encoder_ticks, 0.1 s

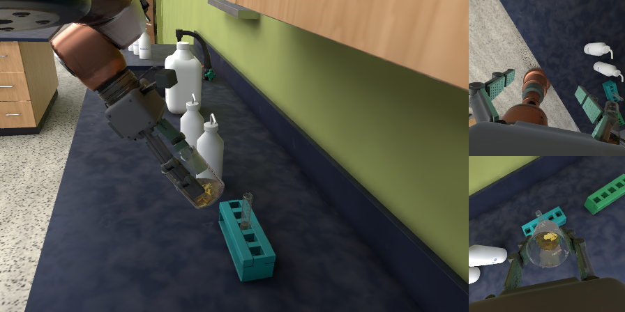R joints 109 108 -115 131 -120 83 -73, 401 -525 181, 31 -54 -78, -87 -50 0, 68. L joints 123 31 -83 71 123 -97 66, 587 -36 417, 0 0 -100, 0 -100 0, 138. Torso joints 483. Camera -41 -828 508, 79 40 -47, 49 -87 7
3288,3273,744,3543,687,2992,1219,68,3444,2406,1102,2850,3450,944,2796,138,483

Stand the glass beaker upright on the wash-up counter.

3272,3286,740,3529,788,2935,1182,59,3444,2406,1102,2851,3449,944,2796,138,483
